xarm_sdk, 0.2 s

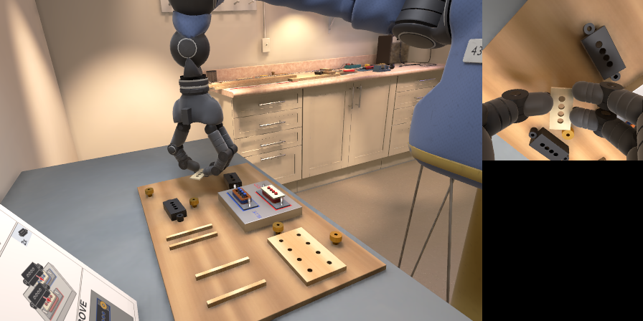R 629 -295 57, 1 0 -100, -75 66 -1, 17, tips 0 -21 159, 15 19 160, -15 19 160. Camera 749 333 319, -30 -88 -36, -94 34 -6
arm.set_servo_cartesian([628.7, -294.5, 57.0, -179.6, 0.0, -131.3])
arm.set_gripper_position(97)
arm.move_thumb(0.0, -21.4, 158.7)
arm.move_index(15.2, 18.6, 160.4)
arm.move_middle(-15.2, 18.6, 160.3)

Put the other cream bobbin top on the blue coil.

arm.set_servo_cartesian([606.2, -248.8, 62.6, -179.7, 0.1, -111.3])
arm.set_gripper_position(15)
arm.move_thumb(0.0, -15.5, 155.7)
arm.move_index(15.2, 14.5, 158.3)
arm.move_middle(-15.2, 14.6, 158.3)
